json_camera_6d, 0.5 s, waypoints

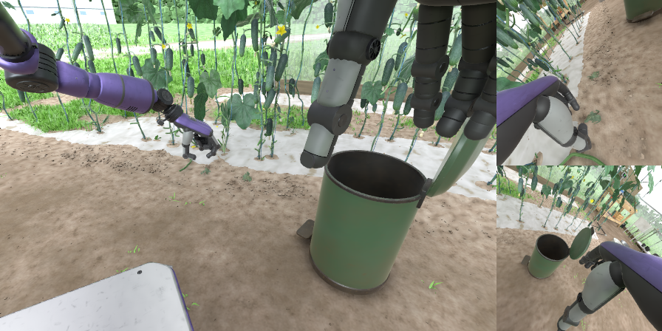R 157 -43 285, 0 86 51, 88 -24 41, 168, tips 26 -19 216, 37 182 218, 7 183 219, -22 184 213, -49 181 180. L -239 -38 1273, 0 86 50, -97 11 -19, 27, tips 28 -44 196, 29 -120 198, 11 -76 130, -17 -70 116, -37 -68 104. Camera 688, 0 -86 -51
{"right": {"position": [0.157, -0.043, 0.285], "rotation": [-0.478, -0.447, 0.757, 0.879, -0.242, 0.412], "gripper": 0.168, "thumb": [0.026, -0.019, 0.216], "index": [0.037, 0.182, 0.218], "middle": [0.007, 0.183, 0.219], "ring": [-0.022, 0.184, 0.213], "little": [-0.049, 0.181, 0.180]}, "left": {"position": [-0.239, -0.038, 1.273], "rotation": [0.225, 0.490, -0.842, -0.974, 0.113, -0.194], "gripper": 0.027, "thumb": [0.028, -0.044, 0.196], "index": [0.029, -0.120, 0.198], "middle": [0.011, -0.076, 0.130], "ring": [-0.017, -0.070, 0.116], "little": [-0.037, -0.068, 0.104]}}

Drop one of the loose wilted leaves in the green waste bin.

{"right": {"position": [0.157, -0.043, 0.286], "rotation": [-0.478, -0.446, 0.757, 0.878, -0.241, 0.413], "gripper": 0.168, "thumb": [0.026, -0.018, 0.216], "index": [0.037, 0.182, 0.218], "middle": [0.007, 0.183, 0.219], "ring": [-0.022, 0.184, 0.213], "little": [-0.049, 0.181, 0.180]}, "left": {"position": [-0.224, 0.027, 1.292], "rotation": [0.058, 0.506, -0.860, -0.998, 0.030, -0.050], "gripper": 0.028, "thumb": [0.029, -0.045, 0.197], "index": [0.029, -0.120, 0.198], "middle": [0.010, -0.076, 0.130], "ring": [-0.017, -0.071, 0.116], "little": [-0.036, -0.068, 0.104]}}
